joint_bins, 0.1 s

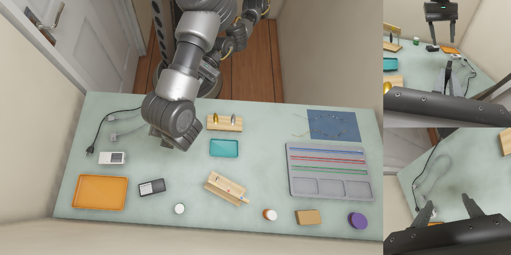R joints 103 4 117 71 70 45 68, 487 -513 137, -42 -6 -91, 72 59 -37, 70. L joints 36 -13 -67 82 -20 -21 42, 414 -344 118, 19 -96 -21, -96 -22 14, 12. Torso joints 718. Camera 692 -581 753, -25 23 -94, 66 75 1

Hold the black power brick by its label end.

123 133 123 118 131 121 101 161 127 128 134 126 118 134 157 0 128
